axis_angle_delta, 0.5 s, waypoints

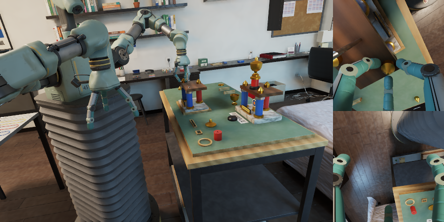R 354 -146 233, 0 0 -100, 0 100 0, 142, tips 0 -82 147, 71 41 147, -71 41 147. L 258 531 182, 0 0 -100, -80 -60 0, 34, tips 0 25 147, 21 -13 147, -22 -12 146. Base. Camera 845 -537 463, -53 76 -37, 84 53 -10

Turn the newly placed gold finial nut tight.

right position: 0.0 0.0 0.0; rotation: 0.51 -0.86 0.07 0.1
left position: 0.1 -0.1 0.3; rotation: 0.01 0.00 1.00 55.1; gripper: 3.4; thumb: 0.0 0.0 0.0; index: 0.0 0.1 -0.1; middle: 0.0 0.0 0.0
base: 0.0 0.0 0.0
